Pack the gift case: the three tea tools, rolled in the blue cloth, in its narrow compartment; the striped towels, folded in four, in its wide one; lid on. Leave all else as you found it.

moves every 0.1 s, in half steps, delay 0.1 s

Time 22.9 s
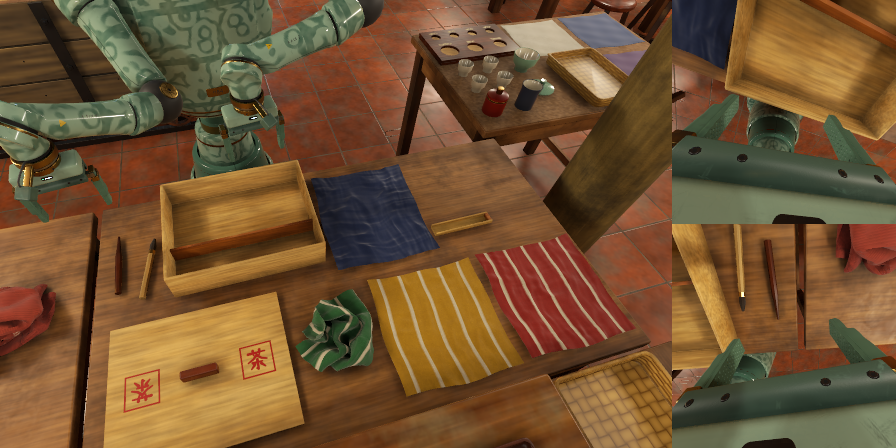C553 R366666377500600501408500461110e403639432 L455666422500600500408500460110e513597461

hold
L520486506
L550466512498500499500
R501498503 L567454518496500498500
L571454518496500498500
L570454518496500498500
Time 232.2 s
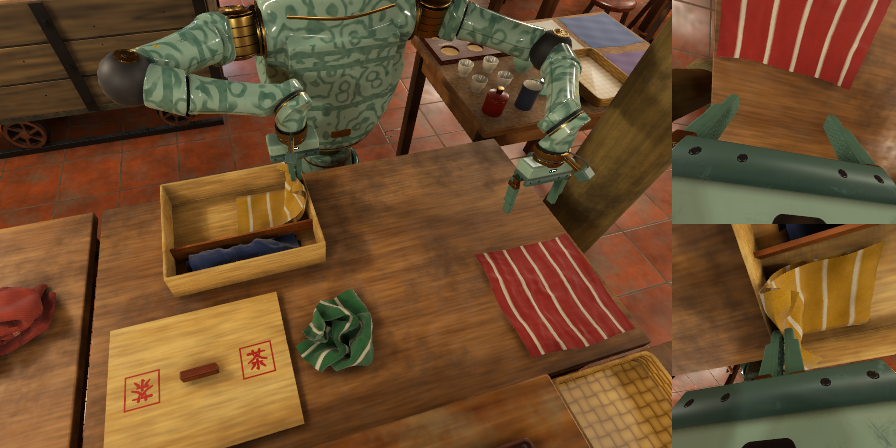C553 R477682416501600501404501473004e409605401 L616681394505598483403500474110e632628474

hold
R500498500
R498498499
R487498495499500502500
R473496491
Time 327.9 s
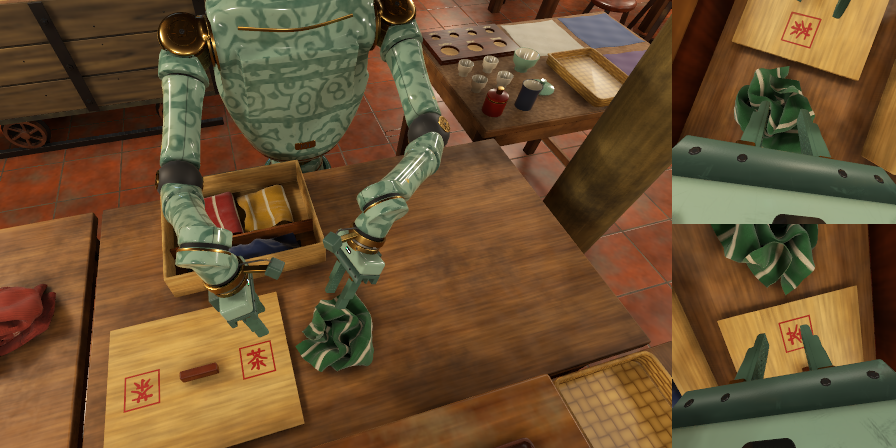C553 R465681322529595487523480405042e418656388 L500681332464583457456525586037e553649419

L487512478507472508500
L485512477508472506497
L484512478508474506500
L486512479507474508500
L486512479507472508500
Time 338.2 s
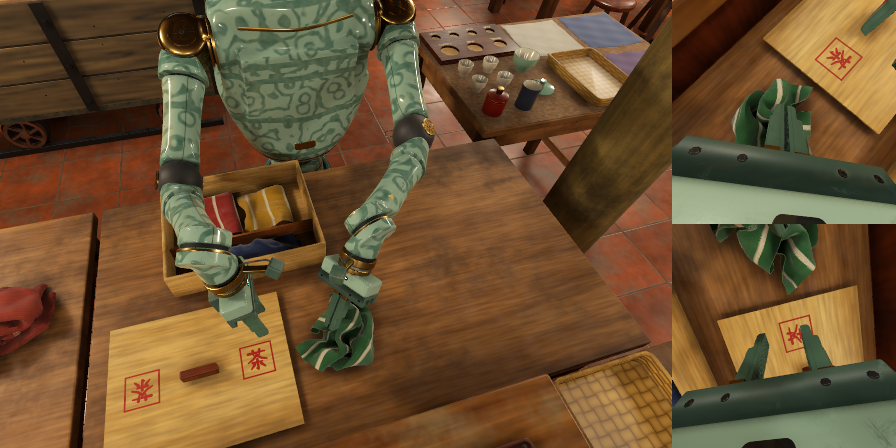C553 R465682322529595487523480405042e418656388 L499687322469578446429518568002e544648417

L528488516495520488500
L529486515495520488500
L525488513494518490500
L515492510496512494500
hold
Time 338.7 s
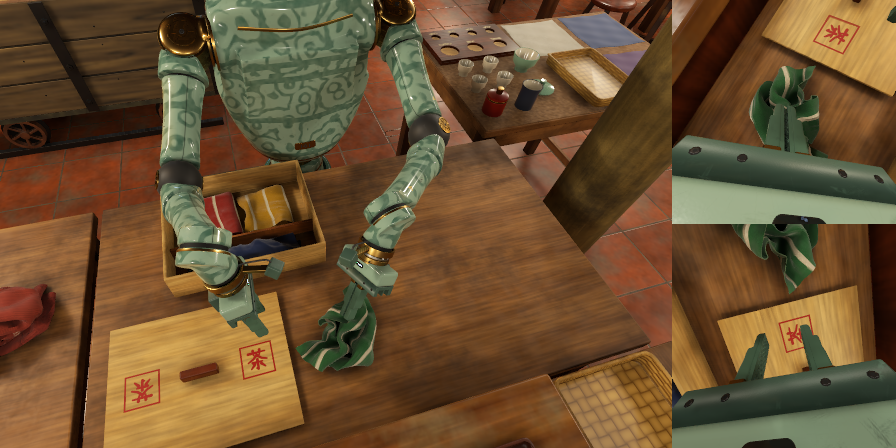C553 R465681322529595487523480405042e418656388 L507684326467579448444529578002e553650420

hold
hold
hold
hold
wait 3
R500498500e485490495
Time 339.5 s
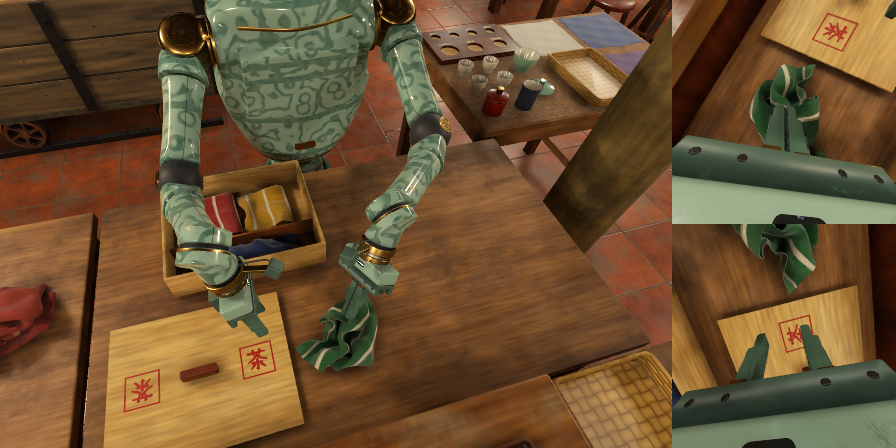C553 R465682322529595487523480405042e418656388 L507684326467579448445529578002e554650420

Re465478489
Re456470489
Re457464487
R499496502e461462489
R497498501e464460491
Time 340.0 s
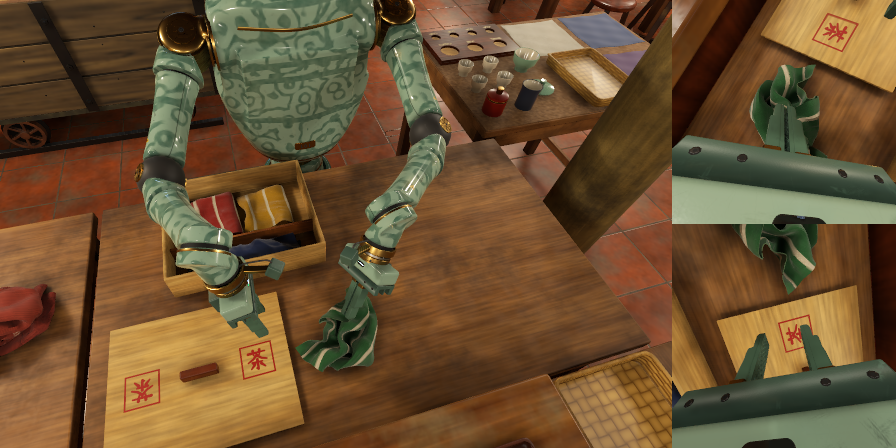C553 R465681322529595487524480405042e410650386 L507684326467579448445529578002e554649420

Re469458491
Re471456490
Re475456492
R498496499e481454493
Re485454495
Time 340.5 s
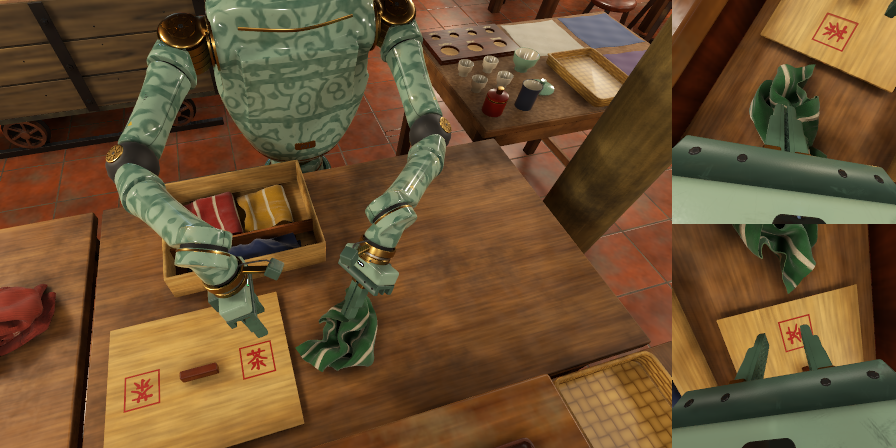C553 R465682322529595488524480405042e402638383 L507684326467579448445529578002e554650420

Re488456496
hold
hold
R499500502500500500500
hold
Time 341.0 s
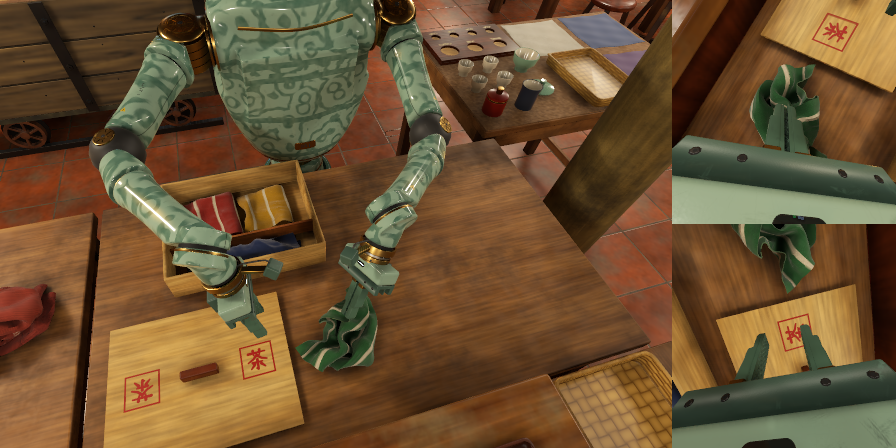C553 R465681322529595488524480405042e400630382 L507684326467579448445529578002e554650420

hold
R513508502488508496495
R523520503479514494491e475512510
R524522506475514492500
R524520506474514489496
R526522506474514489500
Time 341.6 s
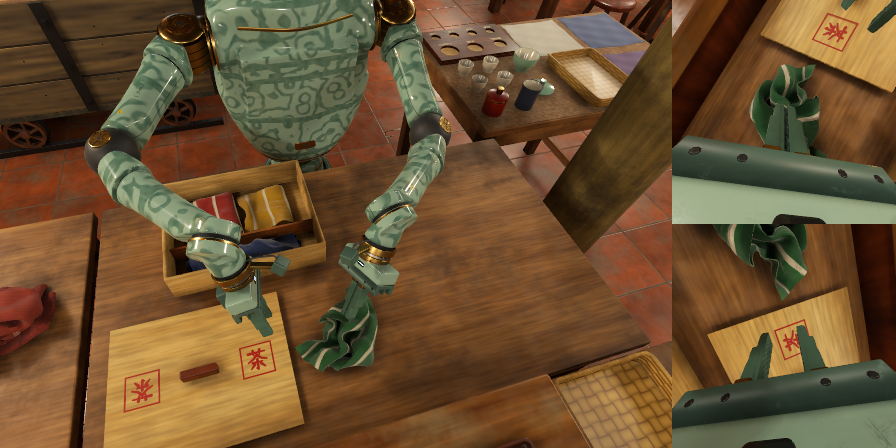C553 R468684322531592476516470406033e396633383 L507684326467579448445529578002e554649420

R525520504475514492497
R525520504475516492500
R524520506476516490496
R524518506475514492500
R522518505475512492500
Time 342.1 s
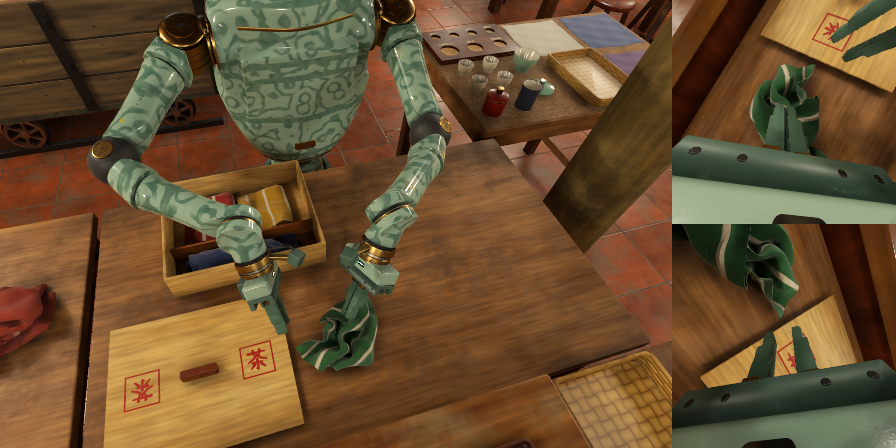C553 R476691324533579448498446416022e394640386 L507684326467579448445529578002e554649420

R518518500485508495500
R512518495
R508518493
R507518495
R505518494
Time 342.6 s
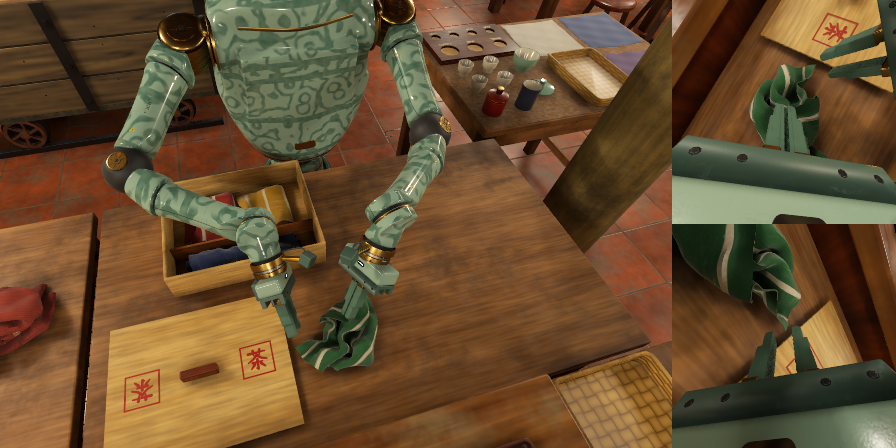C553 R480697323533571438490437423022e397647387 L507684326467579448445529578002e554649420

R506518492
hold
R500502500
R499498502498500499500
hold
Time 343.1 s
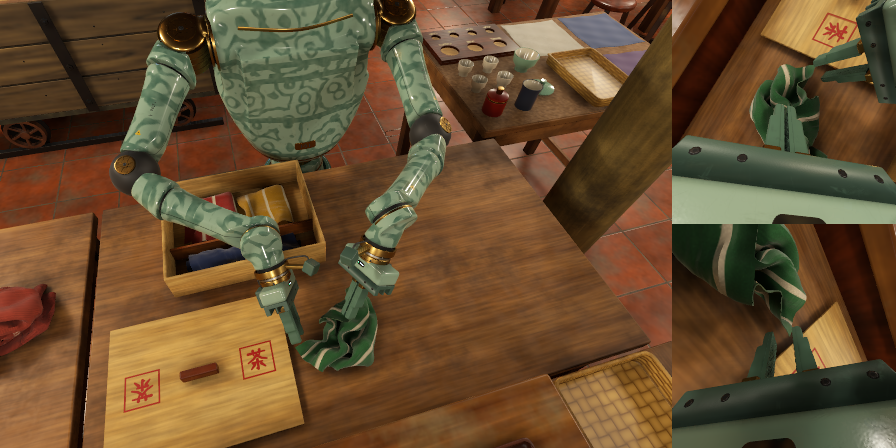C553 R482700322533571438490437423022e399648387 L507684326467579448445529578002e554649420

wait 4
R500498500
hold
hold
hold
R499500497
R501502494
R502504492502500501500
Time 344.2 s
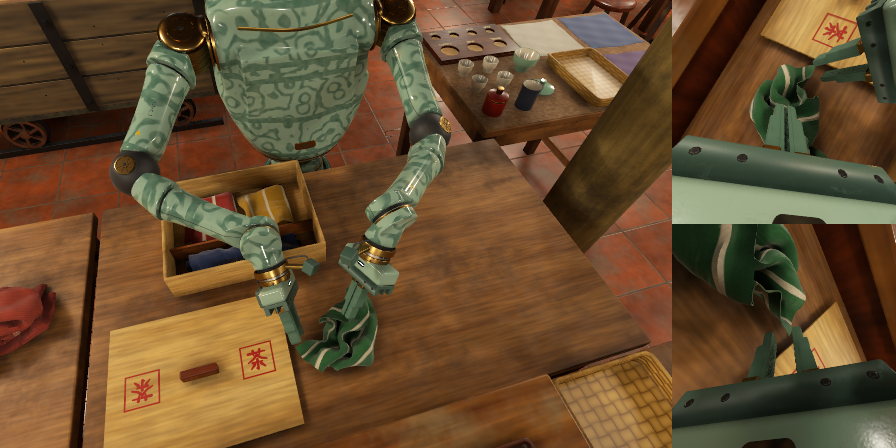C553 R482700321533570437490436423022e399649387 L507684326467579448445529578002e554649420

R502506492
R502504492
R503502490
R503498490
R503498490
